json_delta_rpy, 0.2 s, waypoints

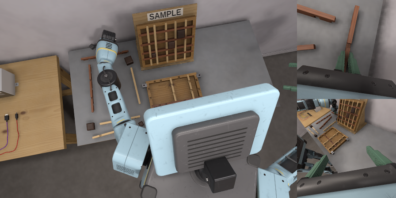R 531 -314 350, 5 82 -58, 100 -9 -3, 110. L 477 676 22, -20 36 -91, 87 50 1, 11. Base. Camera 59 201 1113, 21 7 -98, 32 -95 0

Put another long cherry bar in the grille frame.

{"right": {"position": {"x": 0.0, "y": 0.1, "z": 0.1}}, "left": {"position": {"x": 0.0, "y": 0.0, "z": 2.5}, "grip": 0.00}, "base": {"forward": -0.2, "left": 0.0, "turn_left": 0.0}}
